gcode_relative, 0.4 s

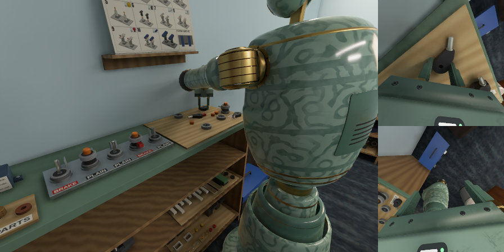R 410 -377 177, 0 0 -100, -38 -93 0, 110. L 605 28 23, -1 1 -100, -55 -84 -1, 38. Base. Camera -303 611 371, 81 -43 -40, -47 -88 -2

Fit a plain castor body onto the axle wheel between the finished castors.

T2 G91 G1 X-9.2 Y10.7 Z29.4 A-0.4 B0.0 C1.0 S28.3
